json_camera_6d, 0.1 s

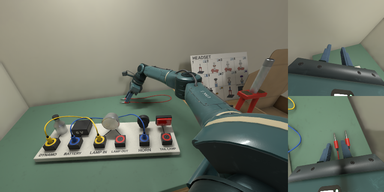R -103 15 765, -50 75 43, -7 -53 84, 31. L -411 53 208, -87 25 43, 26 -51 82, 31. Base. Head -43 32. Camera 453, 0 -85 -53
{"right": {"position": [-0.103, 0.015, 0.765], "rotation": [-0.860, -0.397, -0.320, -0.068, -0.533, 0.843], "gripper": 0.031}, "left": {"position": [-0.411, 0.053, 0.208], "rotation": [-0.421, -0.821, -0.385, 0.256, -0.515, 0.818], "gripper": 0.031}, "base": [0.000, 0.000, 0.000], "head": [-0.749, 0.558]}

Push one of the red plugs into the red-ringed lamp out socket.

{"right": {"position": [-0.105, 0.028, 0.773], "rotation": [-0.860, -0.396, -0.321, -0.068, -0.535, 0.842], "gripper": 0.031}, "left": {"position": [-0.412, 0.053, 0.209], "rotation": [-0.421, -0.821, -0.385, 0.256, -0.515, 0.818], "gripper": 0.031}, "base": [0.000, 0.000, 0.000], "head": [-0.749, 0.558]}
